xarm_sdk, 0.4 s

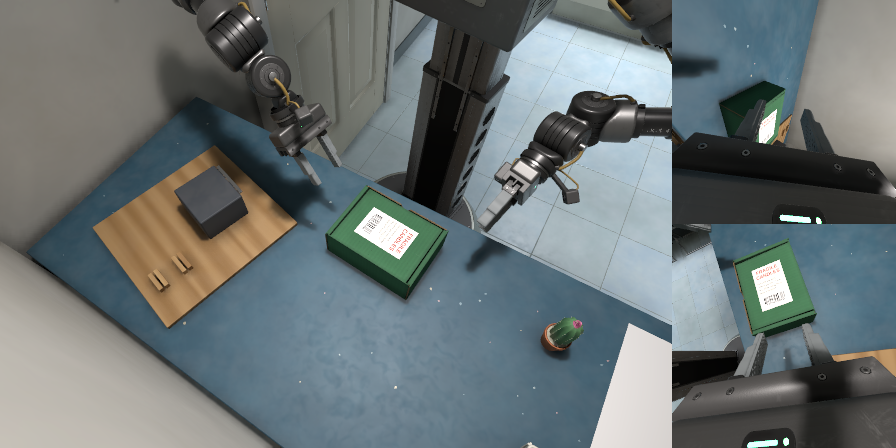R 462 10 182, 1 62 -79, 100 -2 0, 50. L 342 315 154, 88 -8 -46, 46 -4 89, 50. Base. Camera 815 395 857, -35 -36 -86, -67 74 -4
right.set_servo_cartesian([462.0, 10.1, 181.8, -179.9, -38.3, 88.8])
right.set_gripper_position(385)
left.set_servo_cartesian([341.7, 314.8, 153.8, 117.3, 0.2, 84.7])
left.set_gripper_position(388)
base.move(0.0, 0.0, 0.0)

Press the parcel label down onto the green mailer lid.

finish()
